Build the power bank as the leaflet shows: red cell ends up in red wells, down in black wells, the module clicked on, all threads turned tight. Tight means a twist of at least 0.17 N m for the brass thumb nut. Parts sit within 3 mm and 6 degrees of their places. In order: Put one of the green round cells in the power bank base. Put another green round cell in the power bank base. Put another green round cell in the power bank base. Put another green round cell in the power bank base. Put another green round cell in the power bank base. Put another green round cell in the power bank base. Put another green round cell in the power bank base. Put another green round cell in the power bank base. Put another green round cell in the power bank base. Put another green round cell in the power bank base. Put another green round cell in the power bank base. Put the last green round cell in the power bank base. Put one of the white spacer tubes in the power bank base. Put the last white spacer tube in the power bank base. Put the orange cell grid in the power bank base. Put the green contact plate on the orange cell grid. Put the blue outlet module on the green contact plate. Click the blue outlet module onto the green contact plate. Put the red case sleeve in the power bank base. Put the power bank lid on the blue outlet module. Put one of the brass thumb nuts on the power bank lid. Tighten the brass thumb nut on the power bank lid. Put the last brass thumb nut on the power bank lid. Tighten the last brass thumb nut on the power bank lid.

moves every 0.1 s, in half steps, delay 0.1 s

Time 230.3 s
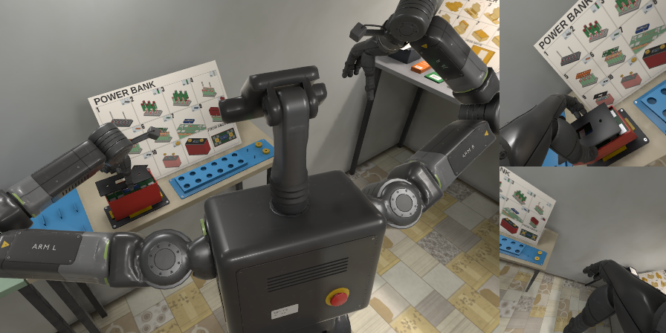C543 R565604442500600500473500596096t515488623i521606624m504606625r487607622l472604602e632606409 L412661417499600501555501417060t515494625i524420625m506419625r490459563l479460557e379618332

L501500498
hold
L500498500
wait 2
L499500502
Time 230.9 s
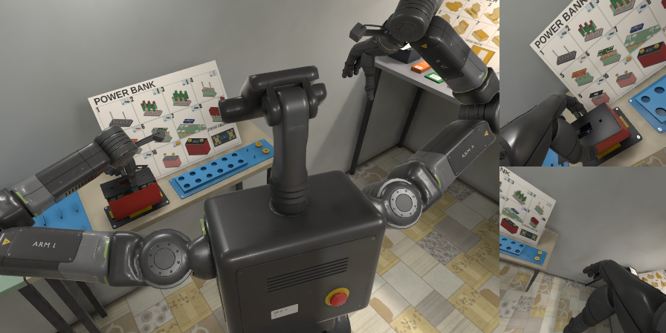C543 R565604442500600500473500596096t515488623i521606624m504606625r487607622l472604602e632606409 L413661417500600500555501417060t515494625i524420625m506419625r490459563l479460557e379618332

hold
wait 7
L500498497
hold
hold
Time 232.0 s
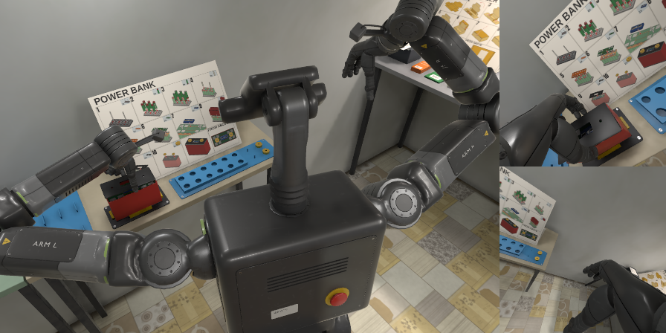C543 R565604442500600500473500596096t515488623i521606624m504606625r487607622l472604602e632606409 L412662417500600500555501417060t515494625i524420625m506419625r490459563l479460557e379618332

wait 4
L500500500504500501500
L499502502510498500500
L499504502511498498500
L499506502507498500500
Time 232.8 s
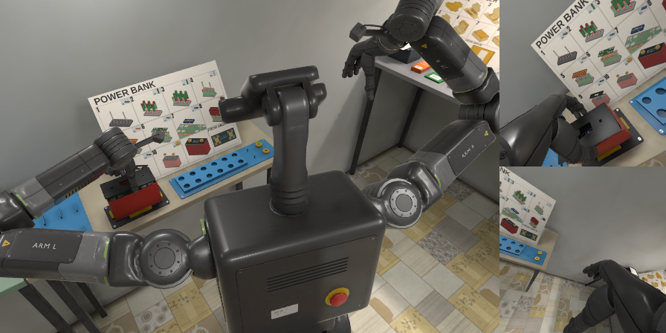C543 R565604442500600500473500596096t515488623i521606624m504606625r487607622l472604602e632606409 L412662417500600505556504417060t515494625i524420625m506419625r490459563l479460557e379620330

L500506500
hold
hold
L500500500
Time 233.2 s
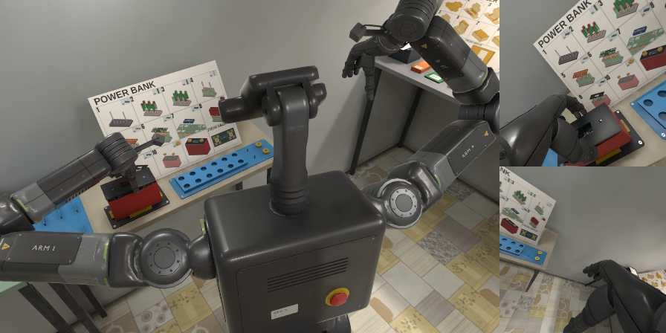C543 R565604442500600500473500596096t515488623i521606624m504606625r487607622l472604602e632606409 L412663418499600507556506418060t515494625i524420625m506419625r490459563l479460557e379620330

hold
hold
hold
hold
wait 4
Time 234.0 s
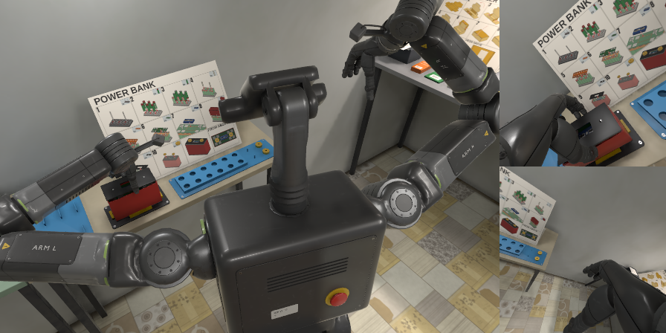C543 R565604442500600500473500596096t515488623i521606624m504606625r487607622l472604602e632606409 L412663418499600507556506418060t515494625i524420625m506419625r490459563l479460557e379620330

L501500498
L501504498500498500500
L501506498
L501508498
L500508500
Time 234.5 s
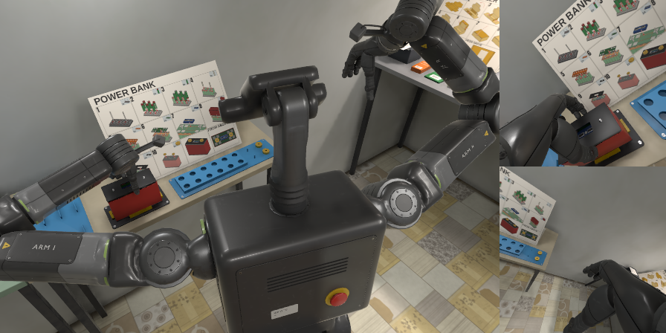C543 R565604442500600500473500596096t515488623i521606624m504606625r487607622l472604602e632606409 L412665418499600507557506418060t515494625i524420625m506419625r490459563l479460557e379620330

L500508500
hold
hold
L501500498
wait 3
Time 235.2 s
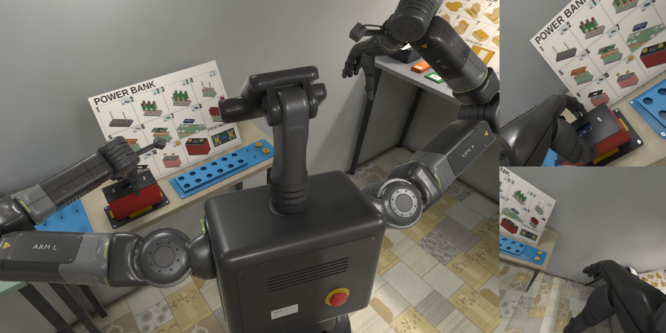C543 R565604442500600500473500596096t515488623i521606624m504606625r487607622l472604602e632606409 L412666418499600507557506418059t515494625i524420625m506419625r490459563l479460557e379621330

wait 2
Lt500498500i500501500m500501500
Lt500501500i500501500m500501500
Li500499500m500499500
L500494500t500502500i500498500m500498500
L500474500t500502500i500497500m500497500
L508454503500502500500t500497500i500503500m500503500r500501503l500501503
